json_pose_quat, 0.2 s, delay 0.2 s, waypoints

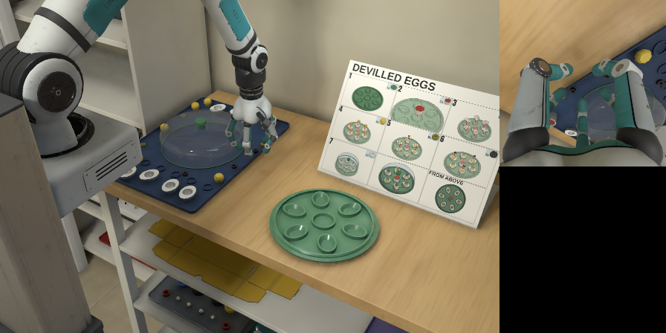R 587 -66 70, 0 0 -100, -1 100 0, 59, tips 0 -38 147, 35 -12 146, 22 30 146, -22 30 146, -36 -12 146. Base. Camera -402 -757 867, 66 47 -58, 56 -83 -4
{"arm": {"position": [0.587, -0.066, 0.070], "rotation": [0.001, -0.005, 1.000, -0.002], "gripper": 0.059, "thumb": [0.000, -0.038, 0.147], "index": [0.035, -0.012, 0.146], "middle": [0.022, 0.030, 0.146], "ring": [-0.022, 0.030, 0.146], "little": [-0.036, -0.012, 0.146]}, "base": [0.000, 0.000, 0.000]}

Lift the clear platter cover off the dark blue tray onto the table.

{"arm": {"position": [0.587, -0.066, 0.062], "rotation": [-0.001, 0.000, 1.000, 0.000], "thumb": [0.000, -0.038, 0.146], "index": [0.036, -0.012, 0.146], "ring": [-0.023, 0.030, 0.146]}}
